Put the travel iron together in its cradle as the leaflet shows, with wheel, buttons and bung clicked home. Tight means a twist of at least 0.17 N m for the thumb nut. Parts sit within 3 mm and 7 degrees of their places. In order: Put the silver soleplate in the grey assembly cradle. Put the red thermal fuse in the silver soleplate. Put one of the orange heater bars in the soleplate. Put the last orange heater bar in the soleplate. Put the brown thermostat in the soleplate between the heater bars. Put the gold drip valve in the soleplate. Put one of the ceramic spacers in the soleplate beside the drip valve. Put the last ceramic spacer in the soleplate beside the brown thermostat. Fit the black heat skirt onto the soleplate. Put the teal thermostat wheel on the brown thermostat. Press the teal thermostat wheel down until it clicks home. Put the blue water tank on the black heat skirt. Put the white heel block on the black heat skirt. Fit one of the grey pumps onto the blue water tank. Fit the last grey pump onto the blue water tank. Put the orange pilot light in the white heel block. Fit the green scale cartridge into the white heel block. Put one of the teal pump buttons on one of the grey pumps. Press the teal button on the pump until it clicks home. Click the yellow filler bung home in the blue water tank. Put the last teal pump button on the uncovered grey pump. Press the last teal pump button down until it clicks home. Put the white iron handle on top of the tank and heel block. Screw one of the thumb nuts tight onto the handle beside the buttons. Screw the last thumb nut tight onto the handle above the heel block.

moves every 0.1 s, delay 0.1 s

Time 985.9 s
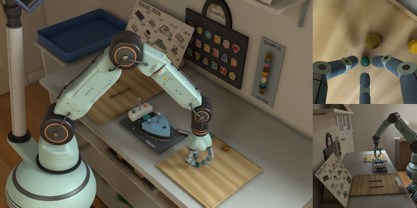C539 R542810546501600500575500566027t500478647i519511646m481511646e478689551

R500508500
hold
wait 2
Rt500505500i496497500m508495500
hold
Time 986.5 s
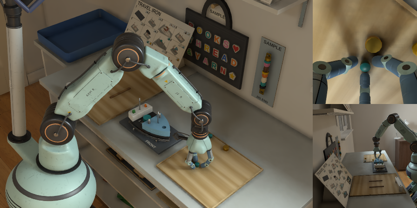C539 R542812546501600500575500566027t500479647i519511646m481511646e479690551

Rt500505500m504498500
Rt500505500i496498500m503498500
Ri496498500
Rt500502499i498499499m502499499
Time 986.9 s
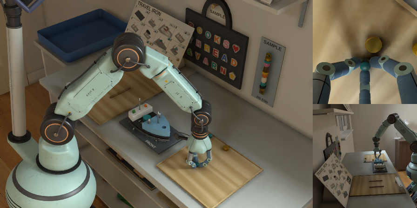C539 R542812546501600500575500566016t500485647i515509647m487507647e479690551

Rt500504497i494496496m507496496
Rt500508496i490494494m510494494
Rt500508496i489493494m511494494
Rt500505498i493496497m507497497
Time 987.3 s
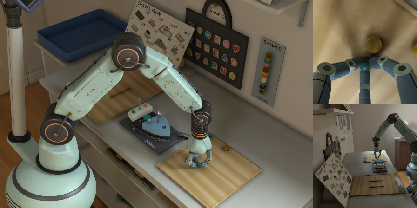C539 R542812546501600500575500566013t500485646i514508646m489506646e479690551

hold
Rm506497497
hold
R500496501
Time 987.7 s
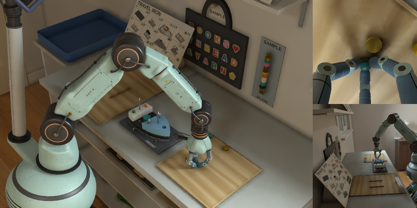C539 R542812546501600500575500566014t500485646i514508646m489507646e479690551

R499489503
R494481509
R487473519
R480469530
